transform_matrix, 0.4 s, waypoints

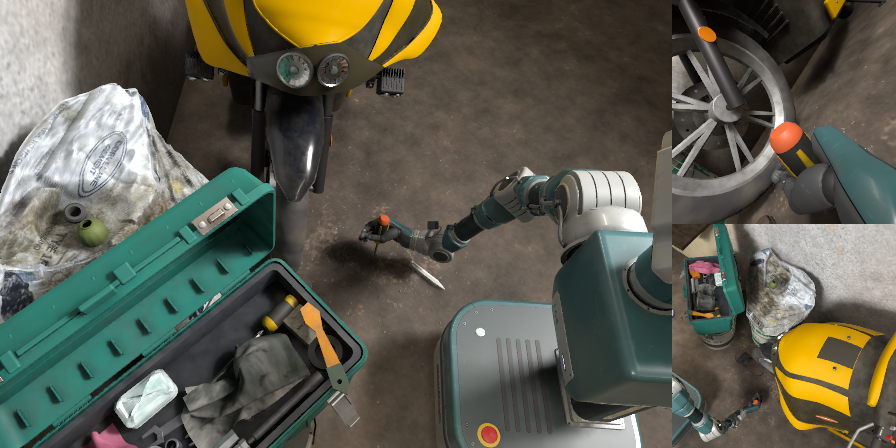R 401 -404 132, 92 39 -9, 39 -92 -7, 0, tips 14 56 114, 22 48 122, 5 43 114, -12 61 122, -28 63 110. Camera 434 270 1361, 3 -50 -86, -100 -7 0
matrix: 0.110 0.386 0.916 0.401 -0.026 -0.920 0.390 -0.404 0.994 -0.066 -0.091 0.132; gripper: 0.000; thumb: 0.014 0.056 0.114; index: 0.022 0.048 0.122; middle: 0.005 0.043 0.114; ring: -0.012 0.061 0.122; little: -0.028 0.063 0.110

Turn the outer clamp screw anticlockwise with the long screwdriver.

matrix: 0.110 0.385 0.916 0.400 -0.025 -0.920 0.390 -0.410 0.994 -0.066 -0.091 0.154; gripper: 0.018; thumb: 0.010 0.030 0.121; index: 0.025 0.065 0.128; middle: 0.000 0.061 0.123
